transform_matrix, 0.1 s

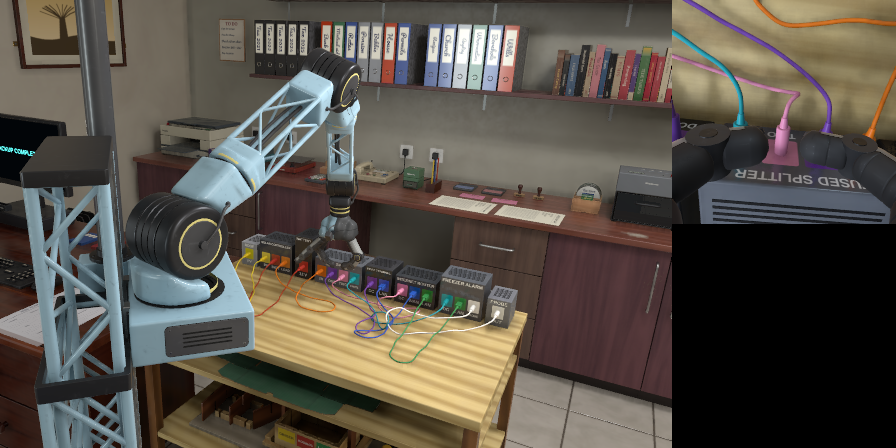R 578 549 892, 2 3 -100, -73 68 0, 20, tips 0 -22 158, 30 125 157, 0 21 160, -30 124 157. Base. Camera -5 -985 1565, 33 89 -31, 94 -34 4
matrix: -0.679 -0.734 0.021 0.578 -0.733 0.679 0.028 0.549 -0.035 0.004 -0.999 0.892; gripper: 0.020; thumb: 0.000 -0.022 0.158; index: 0.030 0.125 0.157; middle: 0.000 0.021 0.160; ring: -0.030 0.124 0.157
base: 0.000 0.000 0.000

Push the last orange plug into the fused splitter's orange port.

matrix: -0.680 -0.733 0.018 0.581 -0.733 0.680 0.026 0.518 -0.032 0.004 -0.999 0.925; gripper: 0.040; thumb: 0.000 -0.034 0.159; index: 0.030 0.124 0.157; middle: 0.000 0.032 0.160
